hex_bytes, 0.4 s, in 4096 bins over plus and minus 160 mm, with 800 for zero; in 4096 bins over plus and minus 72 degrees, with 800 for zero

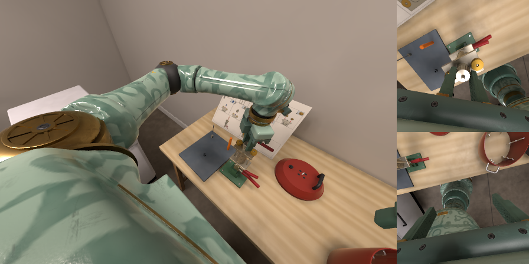R 278 193 -14, 0 100 0, 70 0 -71, 110. L 175 381 281, 0 100 0, 6 0 -100, 26. Base. Camera 622, 0 75 66, 100 0 0

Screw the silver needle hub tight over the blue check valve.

8008008008008008000008017FA8017FA7FEA7CD77800800800
